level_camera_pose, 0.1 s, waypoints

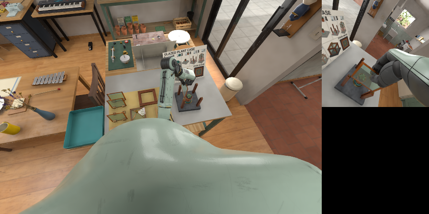R 175 656 535, 7 100 3, 98 -8 19, 0, tips 20 47 148, 30 64 150, 8 63 150, -13 51 67. Camera 934, 0 89 46, 100 0 0
R544664384507600503598492519000t500500500i500500500m500500500r500500500

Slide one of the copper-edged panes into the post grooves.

R544666384507600502598492519000t501518493i499492496m499491495r500499501
